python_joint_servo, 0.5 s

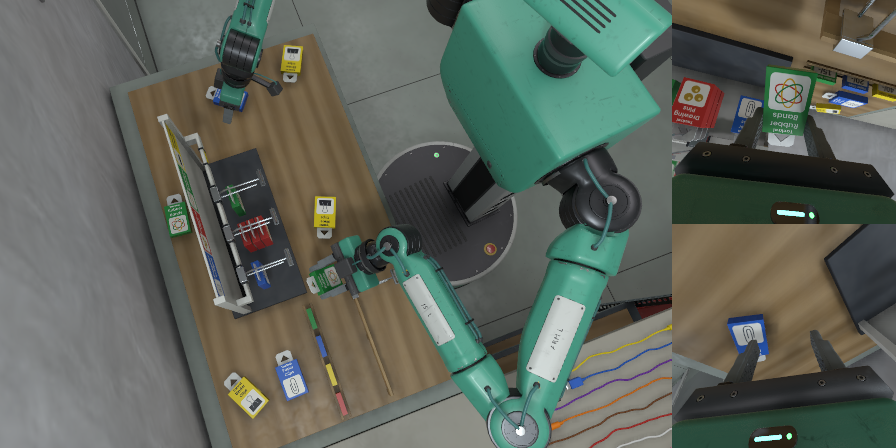R joints 93 67 -106 114 70 -68 -93, 572 -367 957, 30 -4 -95, 55 82 15, 68. L joints 76 44 -92 131 24 -83 -89, 560 128 1011, 78 -7 -63, 5 100 -5, 51. Torso joints 674. Base. Camera 595 251 2051, -11 -21 -97, -90 44 1
right.servo_j([1.620, 1.166, -1.842, 1.983, 1.225, -1.181, -1.622])
right.gripper.move(0.068)
left.servo_j([1.335, 0.763, -1.610, 2.292, 0.414, -1.449, -1.551])
left.gripper.move(0.051)
torso.move(0.674)
base.move(0.000, 0.000, 0.000)

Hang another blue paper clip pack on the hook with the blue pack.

right.servo_j([1.619, 1.155, -1.822, 1.750, 1.550, -1.354, -1.818])
left.servo_j([1.257, 0.315, -1.757, 2.150, -0.123, -1.755, -1.423])
left.gripper.move(0.048)
